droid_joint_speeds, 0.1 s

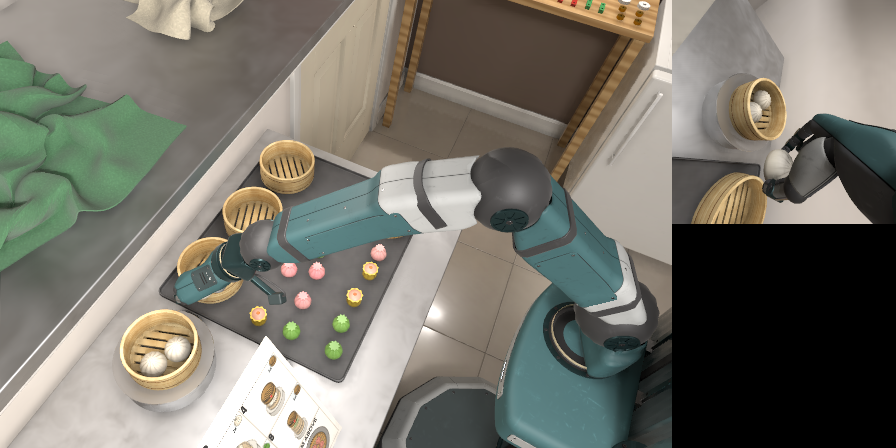R joints -22 40 90 8 -46, 692 237 167, 37 -32 -87, 55 83 -7, 27, tips 15 18 124, 15 75 126, 6 44 64. Torso joints 691. Base. Camera 300 545 1016, 24 -54 -81, -87 -49 7

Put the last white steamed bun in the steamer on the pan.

[-0.23, 0.49, -0.92, 0.48, -0.02, 0.88, 0.000, 0.000, 0.000, 0.000, 0.000, 0.000, 0.000, 0.000, 0.000, 0.000, 0.000, 0.000, 0.00]
